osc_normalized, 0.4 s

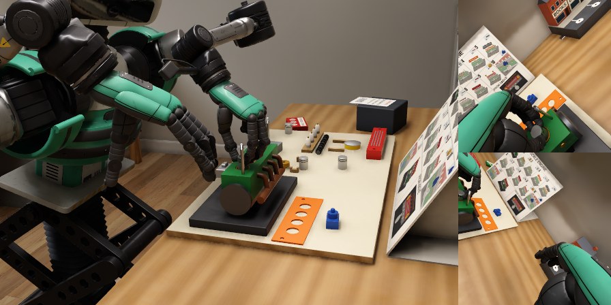R 458 -398 1028, 1 1 -100, 87 50 1, 96, tips 15 -12 123, 21 106 124, 4 106 125, -13 107 122, -28 104 102. L 454 -90 937, 0 0 -100, -99 17 0, 11, tips 16 -33 124, 23 -58 125, 6 -60 125, -10 -43 56, -22 -42 51. Base. Camera 759 -907 1256, -35 87 -34, 93 36 -6

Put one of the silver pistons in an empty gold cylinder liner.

[0.000, 0.000, 0.000, 0.000, 0.000, 0.000, -1.00, 0.000, 0.000, 0.000, 0.000, 0.000, 0.000, 0.000, 0.000, 0.000, 0.000, 0.000, 0.000, 0.000, 0.000, 0.000, 0.001, 0.005, -0.049, -0.003, -0.002, 0.000, 1.00, 0.000, 0.000, 0.000, 0.000, 0.000, 0.000, 0.000, 0.000, 0.000, 0.000, 0.000, 0.000, 0.000, 0.000, 0.000, 0.000, 0.000, 0.000]
